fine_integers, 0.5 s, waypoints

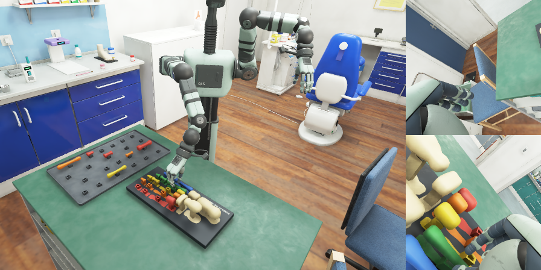R 638 -149 66, 5 -3 -100, 75 -65 6, 9, tips 13 24 105, 13 55 105, 6 37 58, -9 35 51. L 436 354 428, 0 0 -100, -100 0 0, 81, tips 13 10 103, 18 -89 104, 3 -89 105, -11 -90 102. Base. Camera 1403 -106 796, -84 6 -54, 4 100 5
63838,-14937,6643,28138,12858,446,917,1289,2417,10465,1280,5472,10521,581,3717,5811,-903,3450,5126,43607,35395,42790,22193,-22195,-11,8060,1262,1028,10332,1774,-8899,10427,336,-8948,10526,-1054,-9014,10208,0,0,0

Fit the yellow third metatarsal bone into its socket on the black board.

61860,-19581,10116,29704,8697,232,1352,1296,2087,10461,1281,5754,10520,481,3617,6111,-803,3350,5427,43567,35385,42805,22205,-22202,-3,8060,1262,1028,10332,1774,-8899,10427,336,-8948,10526,-1054,-9014,10208,22,25,3
